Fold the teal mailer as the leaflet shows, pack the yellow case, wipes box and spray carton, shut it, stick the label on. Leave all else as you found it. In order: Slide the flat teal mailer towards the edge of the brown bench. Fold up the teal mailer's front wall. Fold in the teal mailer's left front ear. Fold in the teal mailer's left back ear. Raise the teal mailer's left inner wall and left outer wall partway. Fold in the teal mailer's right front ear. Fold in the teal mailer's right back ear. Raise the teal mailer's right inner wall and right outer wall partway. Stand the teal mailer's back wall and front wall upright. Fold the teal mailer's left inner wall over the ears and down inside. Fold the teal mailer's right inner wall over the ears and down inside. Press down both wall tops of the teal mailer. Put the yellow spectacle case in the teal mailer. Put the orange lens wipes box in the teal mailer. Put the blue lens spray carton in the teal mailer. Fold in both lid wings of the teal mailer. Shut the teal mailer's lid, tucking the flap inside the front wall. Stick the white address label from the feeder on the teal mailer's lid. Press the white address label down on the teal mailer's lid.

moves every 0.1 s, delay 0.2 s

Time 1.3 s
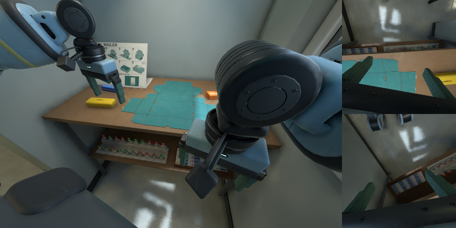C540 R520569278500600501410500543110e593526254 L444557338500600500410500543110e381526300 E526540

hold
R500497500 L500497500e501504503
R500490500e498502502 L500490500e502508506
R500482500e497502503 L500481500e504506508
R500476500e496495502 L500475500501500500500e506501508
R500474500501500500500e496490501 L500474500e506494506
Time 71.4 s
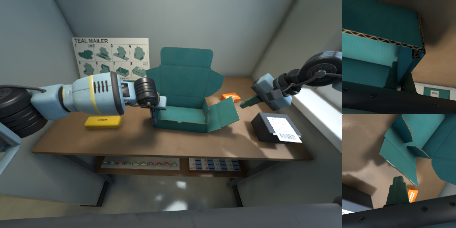C549 R573585334464588531427453549000e638533254 L483606351506586550401500513009e410548291 E498549

R478519508507489500510e492502516
R468500505502497500507e490492519
R467492504501500499513
R471488504500500498500
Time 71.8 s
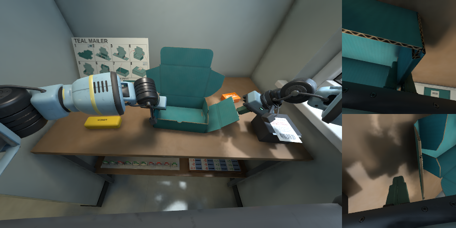C549 R569601338455583532415449512006e636539258 L483606351506586550401500513009e410548291 E498549

R473483504499500496525
R475481503502502493500
R476479503506504492500
R476483504507504493500
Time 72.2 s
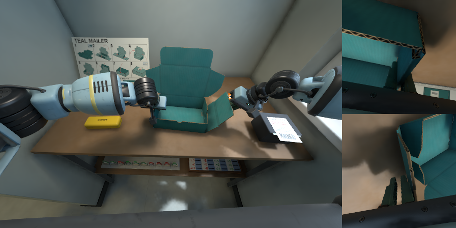C549 R557595340458585532413452512012e631534266 L483606351506586550401500512009e410548291 E498549

R474490504506503495506e482485517 L500500500500500501500
R476499504505502496500
R480504503504501497510
R483510502504501498500
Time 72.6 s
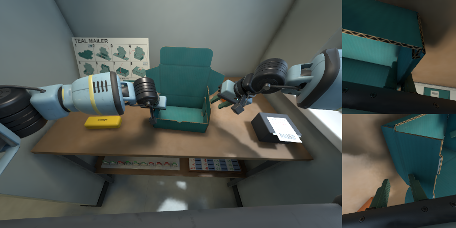C549 R546589341468586541409460512040e624528273 L483606351507586550401500513009e410548291 E498549

R484514501505502499505
R487518501506502498500
R489519501506502496500
R493519500504502493500
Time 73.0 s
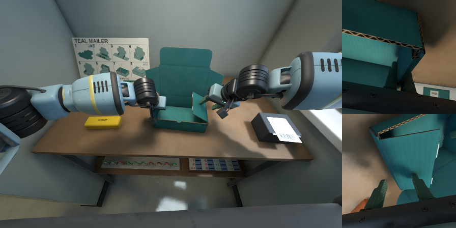C549 R539592342473584548408463513054e618527278 L483606351506586550401500513009e410548291 E498549

R495519500501501490500
R498519500498500488500e476497516
R500518500497500486494
R502517499497500485500
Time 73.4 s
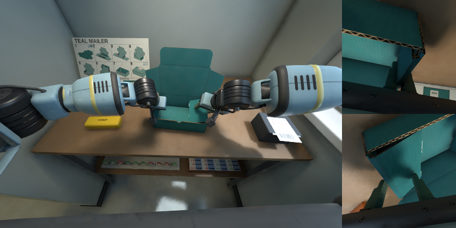C549 R535599343482582554405471513054e612529284 L483606351506586550401500512009e410548291 E498549

R503517499497499485490
R504515499497499487500
R503511499498500492489
R504506500
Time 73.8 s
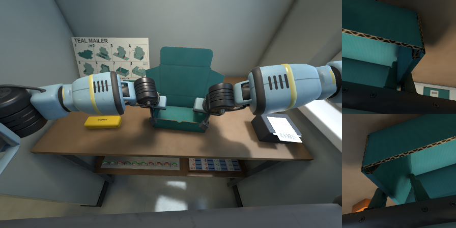C549 R536605343500586551401492513042e602527290 L483606351506586550401500512009e410548292 E498549

R503502500499500500490
R504500499
R502498500500500500490
R502497500
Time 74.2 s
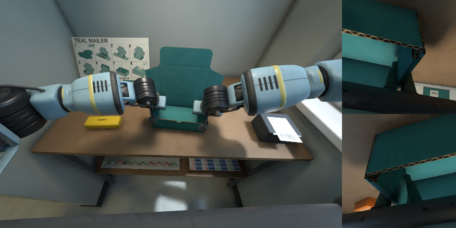C549 R537607342506587550401500513024e600527291 L483606351506586550401500512009e410548291 E498549

R501496500500500500492
R501497500500500500492
R498498500500500500495
R498498500500500500495
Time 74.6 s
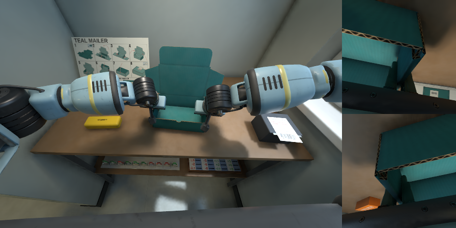C549 R539606342506587549401500513009e601526290 L483606351507586550401500513009e410548291 E498549

R497498500500500500495
hold
hold
R498500500500500500508 L502501499500500501508
R500503500500500499500 L500505498500501503500
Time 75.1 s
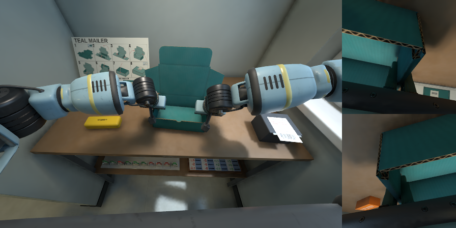C549 R539606342507587549401500513009e601526290 L483606351507586550401501513009e410548291 E498549

R502507500500501497500 L499509497500501505500
R503510500499501494500 L498511498501500506508
R503513500499501492508 L497516498501500508500
R503518500498501492508 L497519498500500508508
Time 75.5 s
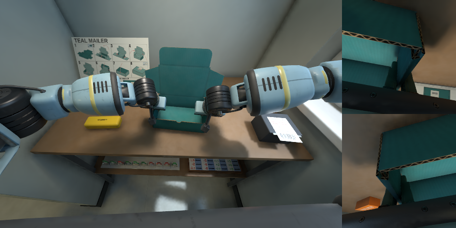C549 R539607342508586550401501513010e601527291 L483606351505586550401498514010e410548291 E498549

R503520500498501492508 L496522498499500508508
R503519500498501493508 L497521499499500507508
R503517500499501495508 L498519500499499506508
R503518500 L498519500499499504508
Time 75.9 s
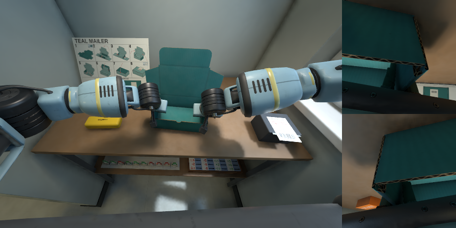C549 R540610343514586549401510512015e597528293 L482609351499585552401491514015e413549293 E498549

R503518500500502497510 L498519500500499503510
R502519501500502497503 L498520501500499503503
R502519501 L498520501
hold
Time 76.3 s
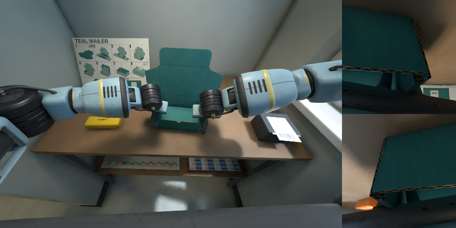C549 R540611343516586548401511512026e596528294 L482611351497586551402488514027e414549293 E498549

hold
hold
L499518502
hold
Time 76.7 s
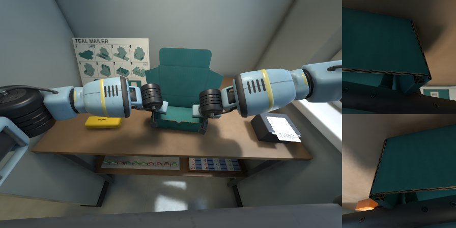C549 R540612343516587546401512512019e596529294 L482611351496587549402488515020e415549294 E498549

R502515502503501498503 L499516502503499501503
R501506502503501499500e497499501 L500507502503499499500
R501496503503501501519 L500497502503499497518
R500490503504501504500 L500491502503499495500
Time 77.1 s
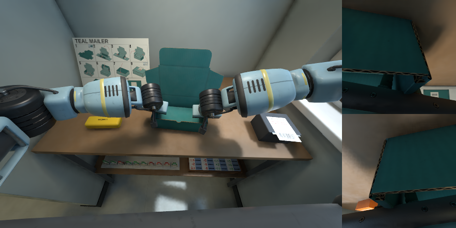C549 R540612342516587546401512512021e596529294 L482611351496587548402488515023e415549294 E498549

R499486503505501507524 L501487502503499493524
R499486501503501507500 L502485501501499493500
R499487500502500505500 L501486500500500494500
R499492500501500503500 L500492500
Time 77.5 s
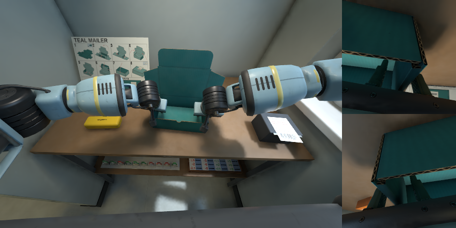C549 R540608342512587548401507513046e599526291 L482608350501587549401493514047e411548291 E498549

hold
hold
hold
hold
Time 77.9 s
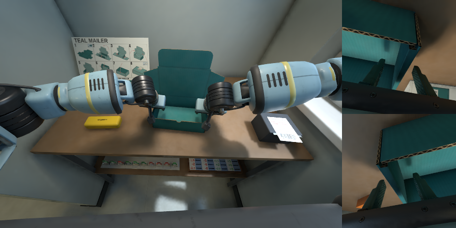C549 R539604342506587550401500513060e602525289 L482604350507587549401500514061e409547291 E498549

hold
R501501500 L500502500
hold
R500501500
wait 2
R501508496500500498497 L500507496501499502497
R501515493499499496496 L499513492501499504496
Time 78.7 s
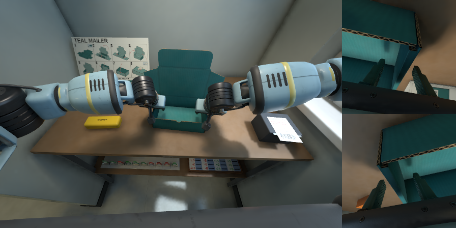C549 R539604342506587550401500513060e602525289 L482604350507587549401500514061e409547291 E498549

R501516494499499494500 L499515493501499506500
R502512498499500493497 L498513497501500506497
R502511499499500494500 L498512500500500506500
R501510500499500495497 L498511501500500506497
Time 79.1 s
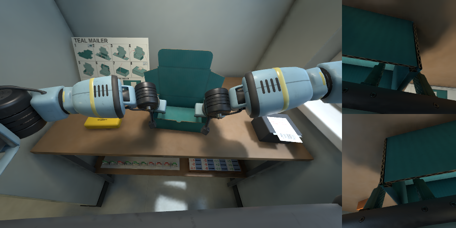C549 R540609340510586549401505512056e600527291 L482608348502586551401495512057e411549291 E498549

R502512500499500496500 L499512501500500504500
R501514500500500497497 L500515501500500502497
R500515500 L500516501
R500516500501500499497 L500516501501500501497
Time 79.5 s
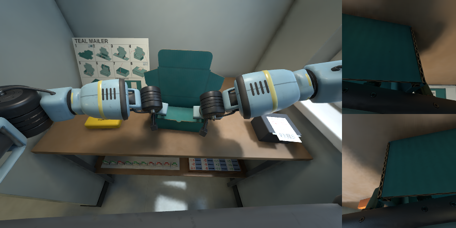C549 R540611341516586548401512512050e596528293 L481611349496586551402487513051e413549293 E498549

R500520501 L500520501
R501524501502501498497 L500524501502499501497
R501525501 L500525501
R501524501502501497497 L500525501502499501497
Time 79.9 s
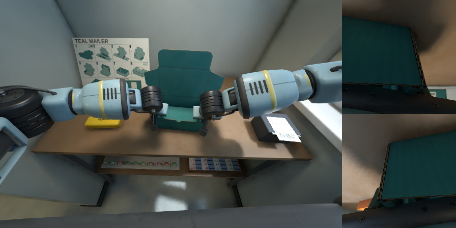C549 R540612341516587547401512511044e596528294 L481612349495586550402487513045e414550294 E498549

hold
R502523502504501496497 L500524502503499501497
hold
R502521502 L499521503
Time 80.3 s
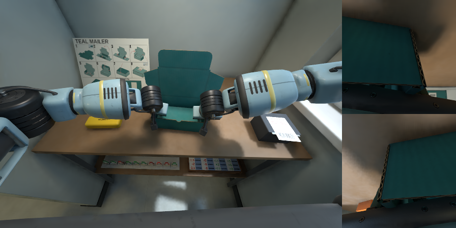C549 R540612341515588545401511511038e596529294 L481612349496587549402487513038e414550294 E498549

R501509502504501498500e495501502 L500510503504499500500
R501497502505501501505e502495498 L501497503503499497505
R500490503506502504500 L501490503503499494500
R499485503506501506520 L502486502503499492524
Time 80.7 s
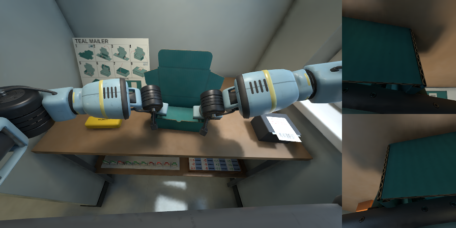C549 R540612340514588545401511511035e597528293 L482612348496588548402488514035e414549293 E498549

R498484501504500506500 L502485500502500493500
R499486500502500505500 L501486500501500495500
R499492501 L501492501501500497500
hold
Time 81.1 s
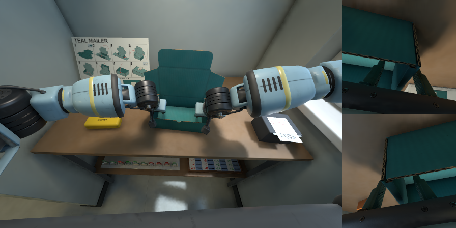C549 R539607340508587549401502512059e601526290 L482606348504587549401497513060e410548291 E498549

L500500500
hold
hold
R500501497 L499501497 B502500499
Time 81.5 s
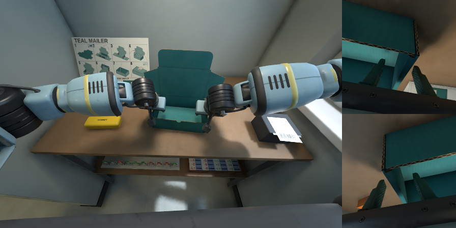C549 R539604340506587550401500512059e602525289 L483604348506586550401500513060e408548291 E498549

R499501494 L498501494500499500500 B505500498
R497500493 L497501491 B509500497
R497500492500499500500 L497501490 B511500497
R497501492 L497501491 B510500497
R499501494 L498501494 B507499498
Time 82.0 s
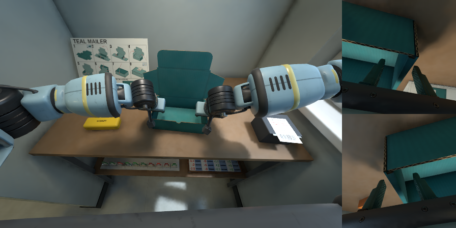C549 R539604338506587550401500512059e602525289 L482604346506586550401500512060e407548290 E498549

L499500496
hold
hold
hold
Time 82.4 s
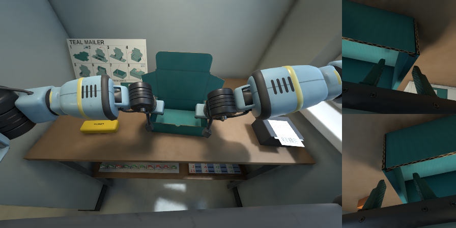C549 R538605335506587550401500511059e603525289 L481604343506586550401500512060e405547289 E498549

hold
R500501500
hold
hold
R500475487 L497476487
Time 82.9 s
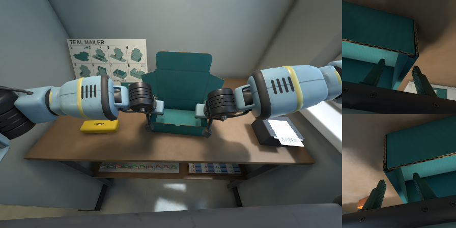C549 R538605335506587550401500511059e603525289 L481604343506586550401500512060e405547289 E498549

R501453474499502501497 L492455475499498499504
R507452474496509508500 L480457475496489496500
R515466482492517515500 L469476482491478492507
R522476490489523520497e534499472 L461489491488471490500
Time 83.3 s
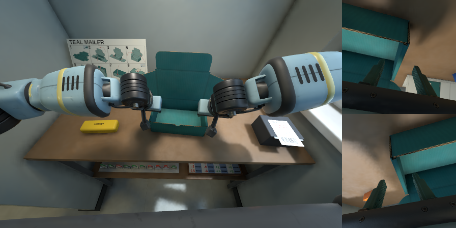C549 R538592329505587549401498514056e606520286 L479593336506587549400501509064e402543288 E498549

R524479493487526522500 L457495495487469489505
R524479493487526523497 L455497495487469489500
R524480494487526523500 L455496495487468488504
R522480499488526523497 L457496495487468488500
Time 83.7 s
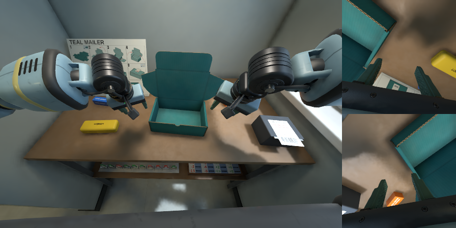C549 R547581324492594534416475548050e620519274 L461588332502594535407514467073e391541282 E498549

R520479504487526522500 L457496495487468489504e477499480
R518478510485525520497 L458496495487469489500e479498480
R517476517482525518500 L458495496487469489504
R514475526480525516497 L458495496487469489500
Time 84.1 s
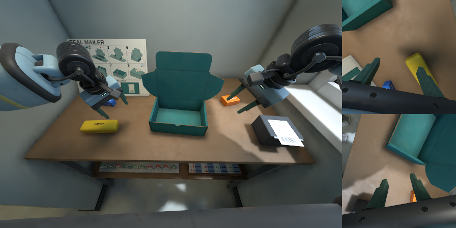C549 R557572324471593523452465580044e631524262 L443586330506598518436518425081e380541273 E498549

R510476533479525516500e487492516 L458496496487469489504
R508475537479525516497 L458495497487469489500
R507475536481524514500 L462495497488471490500
R505485523488515509497 L476497498493481494500
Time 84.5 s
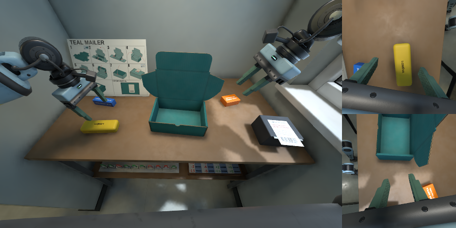C549 R562563334456589511488482598041e630523264 L427584329517598506474510404089e372542264 E498549

hold
hold
L501500500500501500500
hold
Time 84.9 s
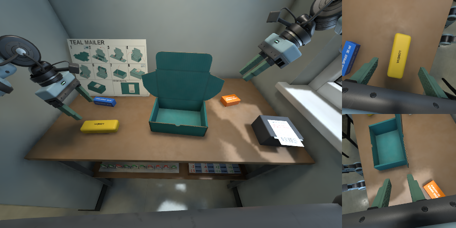C549 R564556344445584506512501599035e625522270 L416583328526597501503500400089e368543259 E498549

hold
hold
hold
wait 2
L500499500
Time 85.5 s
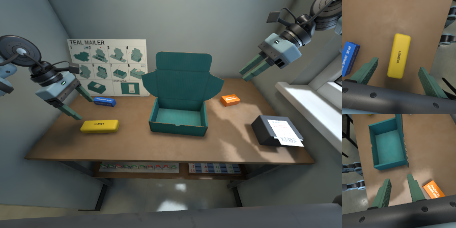C549 R564556344446584506511500599035e625522270 L416583328526597500502500400089e368543259 E498549

hold
hold
hold
L506523500500499500500
L511545499500498500500
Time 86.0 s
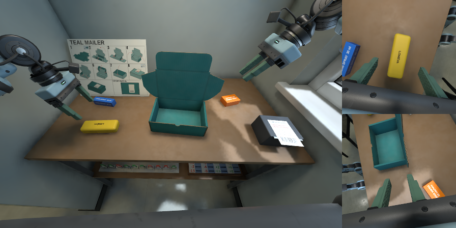C549 R564556344446584506511500599035e625522270 L416582328526597500502500400089e368543259 E498549

L509548499
L505537499
R500499500 L503530499e500507499
L501526500
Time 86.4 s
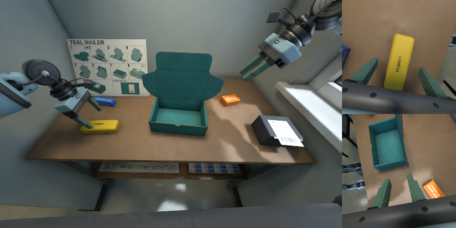C549 R564556344446584506511500599035e625522270 L420598328526597501504500400089e369548259 E498549

L500524500
L500523500
L500514500
hold
